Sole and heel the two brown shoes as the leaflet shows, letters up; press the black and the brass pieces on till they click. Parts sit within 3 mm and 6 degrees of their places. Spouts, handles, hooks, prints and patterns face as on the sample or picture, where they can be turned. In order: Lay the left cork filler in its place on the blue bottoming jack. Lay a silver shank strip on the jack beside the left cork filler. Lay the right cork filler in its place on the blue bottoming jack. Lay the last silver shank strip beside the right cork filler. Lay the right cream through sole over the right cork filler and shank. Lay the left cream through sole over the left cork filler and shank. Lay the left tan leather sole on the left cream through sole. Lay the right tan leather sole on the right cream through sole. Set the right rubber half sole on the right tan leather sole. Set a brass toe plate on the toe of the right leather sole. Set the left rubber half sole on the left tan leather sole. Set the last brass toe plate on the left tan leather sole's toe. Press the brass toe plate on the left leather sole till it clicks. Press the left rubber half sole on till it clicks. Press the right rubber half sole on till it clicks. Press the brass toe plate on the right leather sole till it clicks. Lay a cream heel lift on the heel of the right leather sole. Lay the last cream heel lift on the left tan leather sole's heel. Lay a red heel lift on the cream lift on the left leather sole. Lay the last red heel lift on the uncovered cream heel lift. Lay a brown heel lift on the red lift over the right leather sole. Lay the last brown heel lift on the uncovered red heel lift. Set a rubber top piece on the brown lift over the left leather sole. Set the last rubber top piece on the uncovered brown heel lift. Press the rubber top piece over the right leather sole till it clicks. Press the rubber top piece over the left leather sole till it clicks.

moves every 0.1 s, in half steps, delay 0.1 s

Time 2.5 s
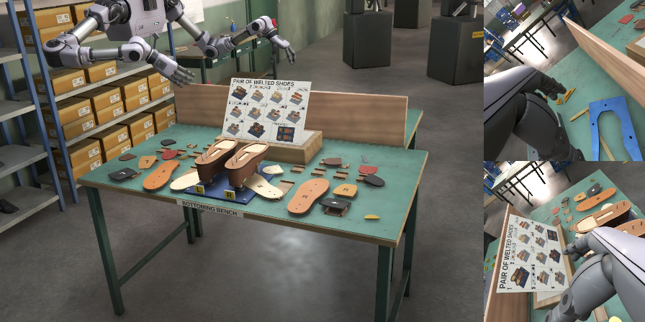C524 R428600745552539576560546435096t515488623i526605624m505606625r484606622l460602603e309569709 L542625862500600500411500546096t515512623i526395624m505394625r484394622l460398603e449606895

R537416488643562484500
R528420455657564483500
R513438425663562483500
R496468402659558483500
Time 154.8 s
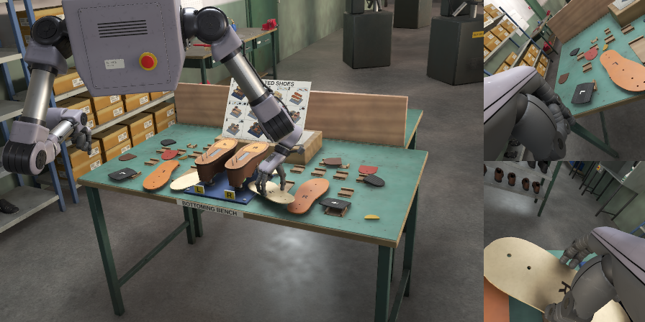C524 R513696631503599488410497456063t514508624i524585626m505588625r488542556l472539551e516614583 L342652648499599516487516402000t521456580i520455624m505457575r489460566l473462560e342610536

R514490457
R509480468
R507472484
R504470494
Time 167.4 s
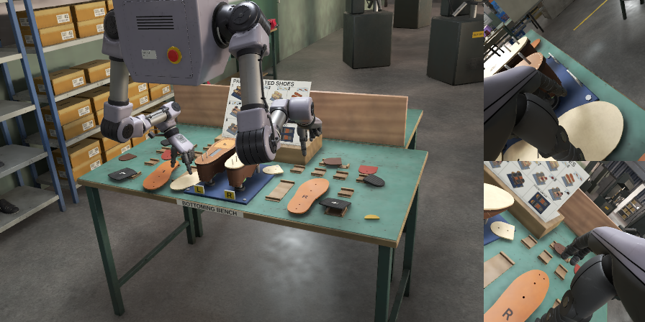C524 R544653630507599514528484595083t515498625i525596626m505596625r489540566l473538559e499609528 L423690681497600497421500561070t515512623i525399626m505457575r489460566l473462560e380623627

L494522494502498498500
L492534490
L489540485
L492542490502500498500
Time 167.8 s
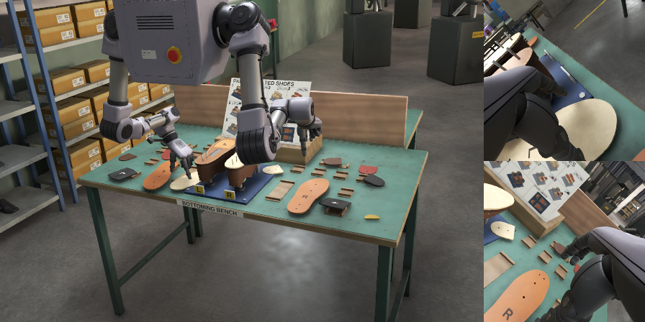C524 R544653630507599514528484595083t515498625i525596626m505596625r489540566l473538559e499609528 L421696679498600498420500560070t515512623i525399626m505457575r489460566l473462560e380623626

L496540494
L498532496
L500522498
L500510500
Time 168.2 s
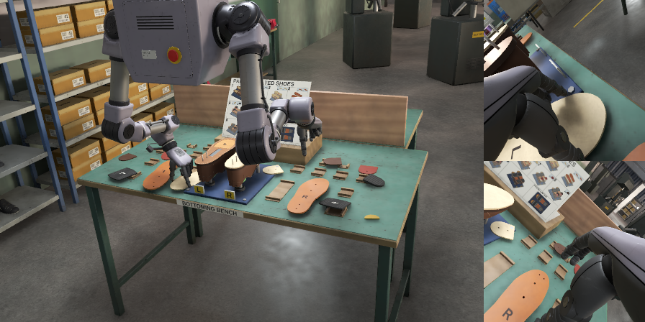C524 R544653630507599514528484595083t515498625i525596626m505596625r489540566l473538559e499609528 L421703678499600498420500560070t515512623i525399626m505457575r489460566l473462560e381624626

hold
hold
Lt500495502i500501500
Lt500493502i500502500
Lt500494501
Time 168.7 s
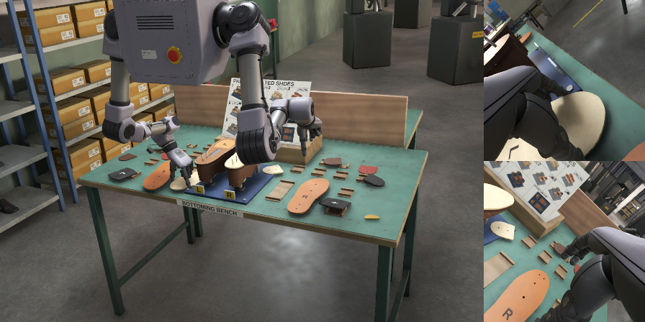C524 R544653630507599514528484595083t515498625i525596626m505596625r489540566l473538559e499609528 L421704678499600499420500560066t515510624i525401626m505457575r489460566l473462560e382624627

Li500498499
Lt500496501i500499500m500500499
Lt500493502i500502501m500500497r500500498l500500498
L500498500r500500497
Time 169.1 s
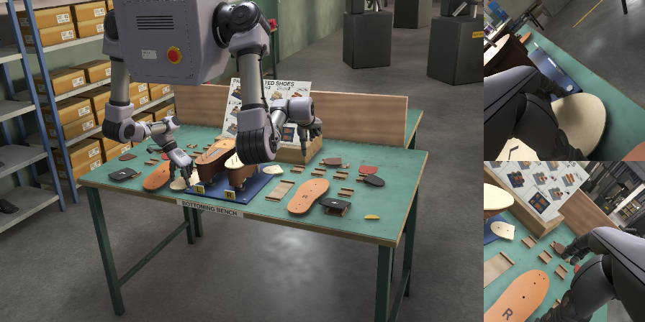C524 R544653630507599514528484595083t515498625i525596626m505596625r489540566l473538559e499609528 L421704678499600499420500560063t515507624i525402627m505457574r489460566l473462560e382624627

L500492500i500505501m500500497r500500497l500500497
L500488504i500506501m500500497r500500497
L500484508t500494501i500507501m500500497r500500497l500500498
L499486518i500502501m500500497r500500497l500500498
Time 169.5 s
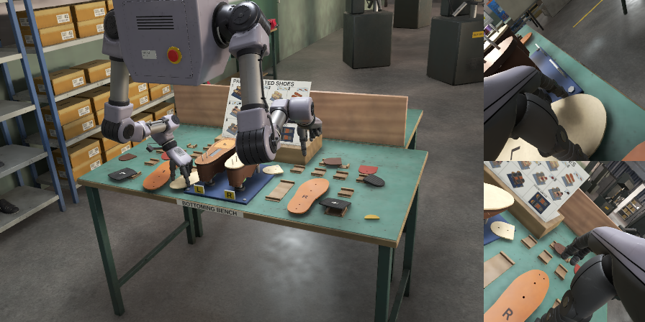C524 R544653630507599514528484595083t515498625i525596626m505596625r489540566l473538559e499609528 L420702678499600499420500560057t515503626i525406627m505456570r489460562l473462556e381624626

L499494530t500495500i500501500m500500497r500499497l500500498
L498500540t500496500i500502500m500500497l500500498
L498500546t500506498i501495498m500500507r500500506l500500505
L498498548t500504498i501496498r500501507
